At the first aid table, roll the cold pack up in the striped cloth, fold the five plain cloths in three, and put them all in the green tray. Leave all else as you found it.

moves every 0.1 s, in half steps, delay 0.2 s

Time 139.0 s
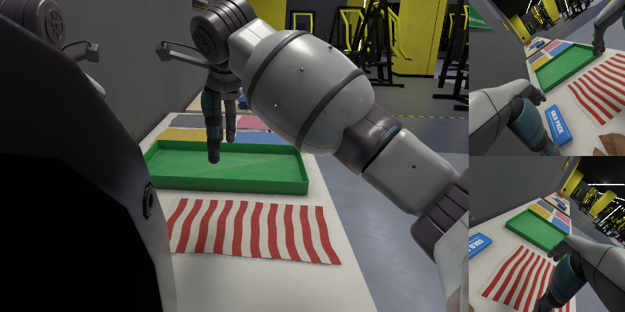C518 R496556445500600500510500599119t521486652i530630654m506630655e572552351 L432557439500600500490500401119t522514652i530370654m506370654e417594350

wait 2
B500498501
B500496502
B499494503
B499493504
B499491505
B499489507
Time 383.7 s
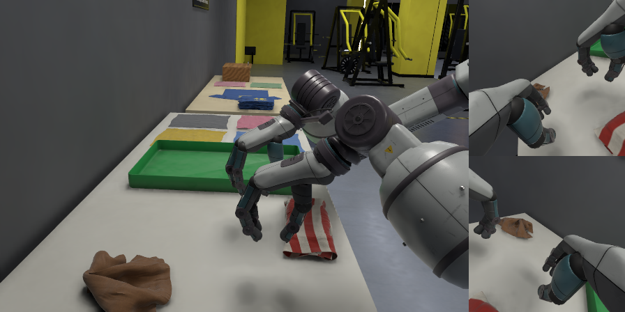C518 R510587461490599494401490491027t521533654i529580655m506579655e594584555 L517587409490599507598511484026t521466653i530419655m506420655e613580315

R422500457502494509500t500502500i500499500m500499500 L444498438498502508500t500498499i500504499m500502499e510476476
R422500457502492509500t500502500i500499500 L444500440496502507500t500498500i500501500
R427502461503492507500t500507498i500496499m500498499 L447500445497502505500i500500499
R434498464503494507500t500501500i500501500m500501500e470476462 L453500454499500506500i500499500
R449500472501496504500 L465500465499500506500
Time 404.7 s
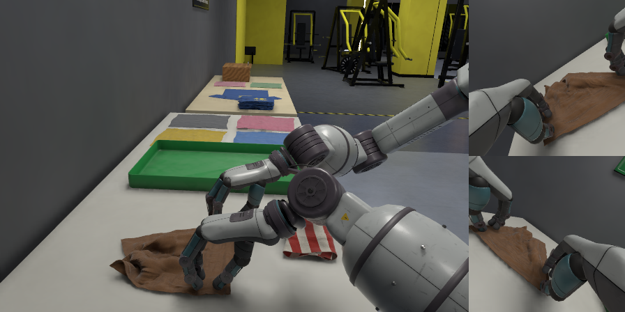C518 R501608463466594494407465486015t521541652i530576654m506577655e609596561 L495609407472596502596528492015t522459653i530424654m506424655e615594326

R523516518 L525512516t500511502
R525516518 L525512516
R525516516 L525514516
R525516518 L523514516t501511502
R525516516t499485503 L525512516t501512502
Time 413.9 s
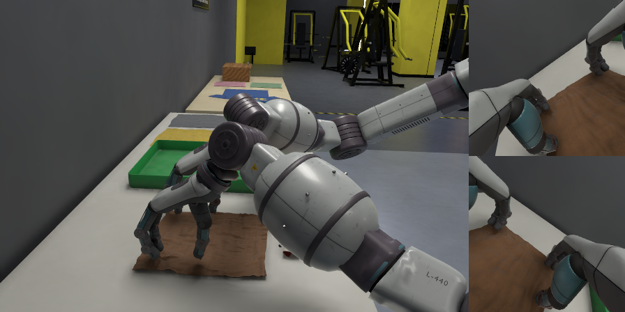C518 R480606475501600499400501502062t521517654i530599655m506599655e588582549 L477607425500600500599500489062t521483653i530401654m506401655e586586350

hold
R500500500 L500500500
hold
R500504500 L500504500
R500510500 L500510500
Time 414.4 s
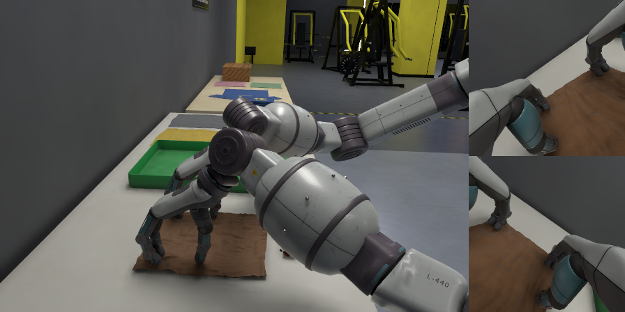C518 R480608475502600499400502502062t521517654i530599655m506599655e589582549 L477609425501600500599499489062t521483653i530401654m506401655e586586350

R500514500 L500514500
R500512500 L500512500
R500512500 L500510500
Rm500501500 L500512500
L500514500
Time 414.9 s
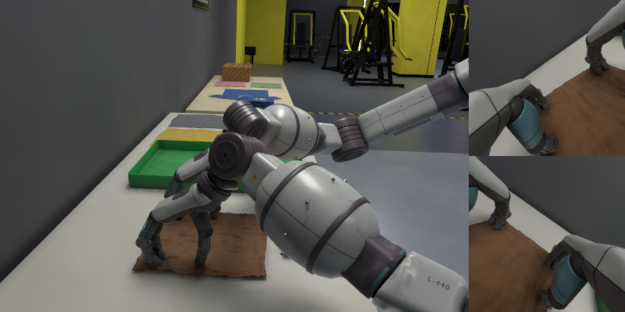C518 R480609475501600500400501502061t521517654i530599655m506599654e590583549 L477611425500600500599500489062t521483653i530401654m506400655e587587350

hold
Ri500501500
L498512500500500498500
Rm500501501
Rt501499499
Ri500500499 Li499500500
R500510500t500503500i500497500m500498501 L500512500t500495500i499503500m500503500
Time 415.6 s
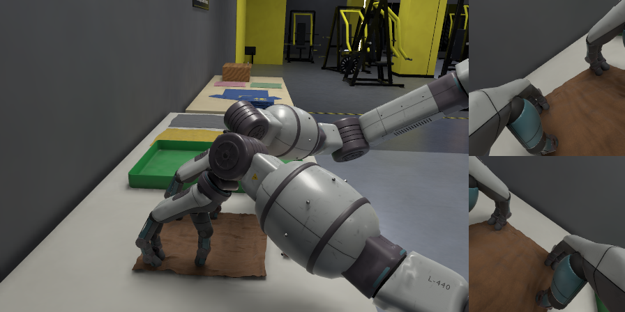C518 R480610475500600500400500502062t522517653i530599655m506599654e590583549 L477611425500600500599500489062t521483653i530401654m506401654e587587350

R502510500t500507500i500493500m500494500 L502512498t500491500i500507500m500507500
R504510499t500510500i500490500m500491500 L506512499t500488500i500510500m500510500
R506510499t500511500i500489500m500489500 L506510499t500488500i500511500m500511500
R506510499t500510500i500489500m500489500 L504510499t500489500i500511500m500511500
R506510501t500499500i500499500m500501500 L502510498t501491499i500504500m500505500
R504510501t501507499i500495499m500498500 L504510499t501495499i500504500m500504500
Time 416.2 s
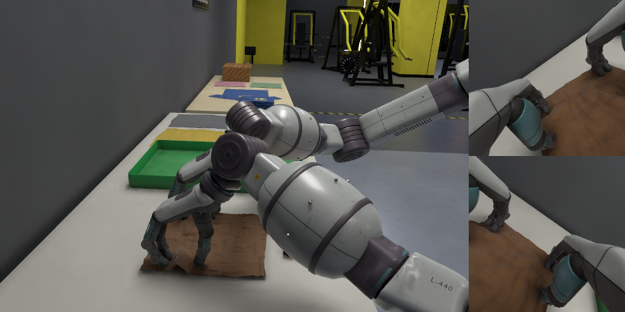C518 R482610475501600500400501502038t521529653i530587655m506587654e590583550 L478611425501600500599499489039t521474654i530414654m506414654e587587349

R504510501t501514497i500490498m500496499 L504510499t501495499
R506510501t501517497i500488498m500493499 L506510499t500496499i500504499
R508510500t501513497i500491498m500495499 L506510499t501490498i500508498m500503499
R506508499t501508498i500494499m500495500 L506508499t501484496i500511497m500505498
R506506499t500504499 L506508499m500505499
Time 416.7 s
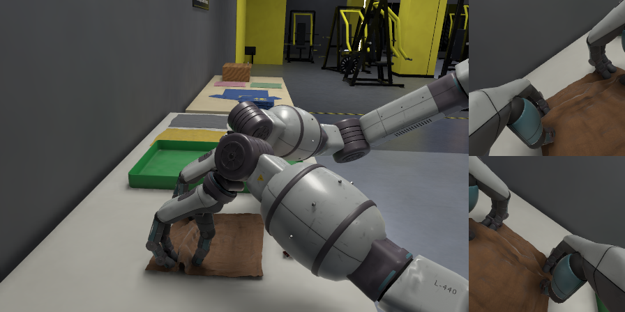C518 R483610475501600499400501502012t523546650i530575652m506580652e591584551 L480611425501600500599499489022t522463652i530422653m506419653e588588348

R504506501t499499501i500499501 L504506499t501492498i500505499
R504506501t499496502i500501501m500500501 Lt500501501i500500501
Rt499494502i500502501 L502504500t499505502i500498501m500500501
Rt499495502i500502501m500500501 Lt499506503i500497502
Rt500496501i500502501 Lt499506502
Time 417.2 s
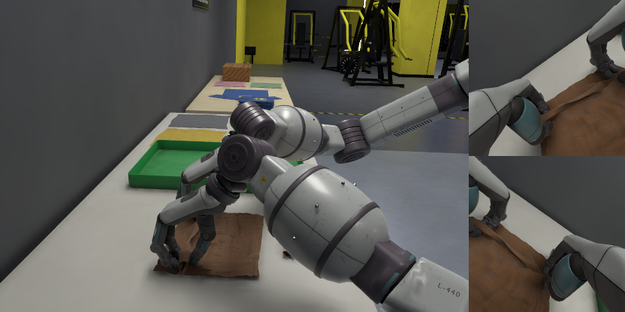C518 R484610475501600499400501502012t522544651i530573653m506577653e592584551 L481611425501600500599499489009t522455650i530427652m506423653e589588348

Rt500496501m500500501 Lm500500501
Lm500501501
Ri500502501
Rt500498501
Rt500501500i500500501 Lt500500501i500501500m500501500
R500510500t500507499i500497499m500498500 Lt501494499i500504499m500502499
Rt501513497i500493498m500495499 Lt501488497i500508498m500504499
Rt501513496i500492497 Lt501488496i500508498m500505499
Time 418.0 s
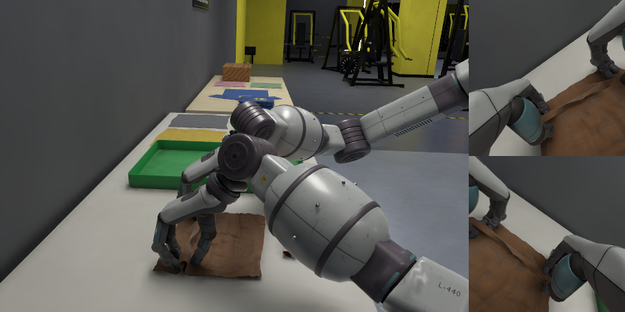C518 R484610475501600499400501502013t522542652i529573654m506577653e592584551 L481611425501600500599499489010t522457652i530427653m506425653e589588348

Rt501509497i500494498m500496499 Lt501491497
Rt501506498i500495499 L500506500t501493498i500505499m500503500
R500508500m500498500 L500508500t501492498
Rt501507498i500494499 Li500506499m500502500
R500510500i500494498m500498500 Lt501491497i500507498m500502499
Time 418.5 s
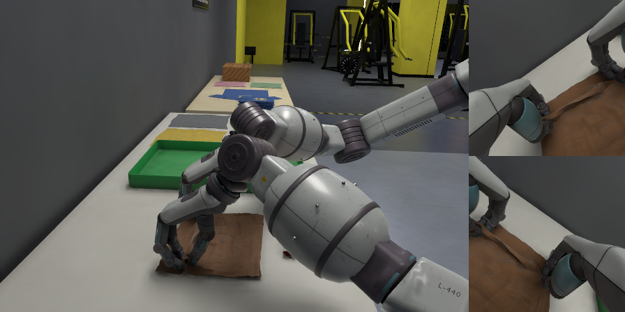C518 R484610475501600499400501502000t523550650i530568653m506571652e592584551 L481611425500600500599500489000t522451651i530432653m506431652e589588348

Rt501508498m500497500 Lt501490497m500502500
Ri500493498 Lm500502500
Li499507498
Rt501509497m500497499 Lt501489497i499508498
Ri499492497 Lm500502499
Rm500497499 Lt501488496
Li500509497m500502500
R500508500t501510497 L500506500t501487496
R500502500 L500500500
R502492500 L502492500i500510497
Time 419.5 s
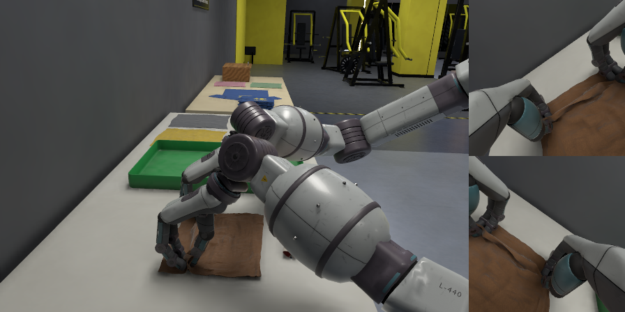C518 R484610474501600499400501502000t522550651i529568653m506569653e592584551 L481611425500600500599500489000t522451652i530432654m506435653e589588348

R502482500502502500500m500497499 L502480500m500502499
R502472500i500491497 L504470501t502487495i499511496m500503499
R504468499 L504466499
R504470499t501510496 L504470499
R502474498t501511496m500498499 L502474500
